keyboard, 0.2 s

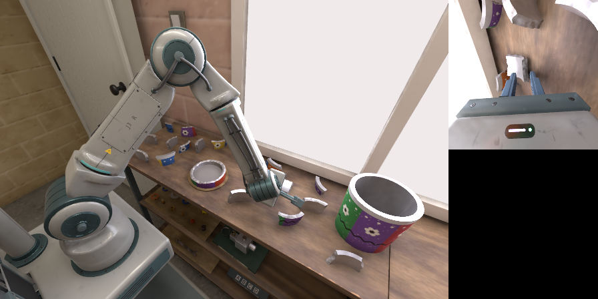R 176 547 491, 38 71 60, -38 71 -59, 28. Camera 579, -1 60 80, 100 2 0

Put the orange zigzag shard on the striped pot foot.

> f3
